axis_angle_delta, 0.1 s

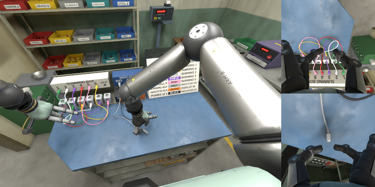R 423 -90 907, -10 -22 -97, 67 -73 10, 26, tips 0 -23 129, 23 103 129, 0 21 130, -23 101 131. L 491 342 1035, 21 -4 -98, 17 98 -1, 24, tips 0 22 144, 23 -101 131, 0 -20 147, -23 -102 129. Base. Camera 134 -13 1515, 68 -13 -72, -19 -98 0

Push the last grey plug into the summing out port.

right position: -0.1 -0.1 -1.0; rotation: 1.00 -0.05 0.00 0.4; gripper: 2.6; thumb: 0.0 0.0 0.0; index: 0.0 0.0 0.0; middle: 0.0 0.0 0.0; ring: 0.0 0.3 -0.3
left position: 0.0 0.0 0.0; gripper: 2.5; thumb: 0.0 0.1 0.0; index: 0.0 -0.2 -0.2; middle: 0.0 0.0 0.0; ring: 0.0 0.0 0.1
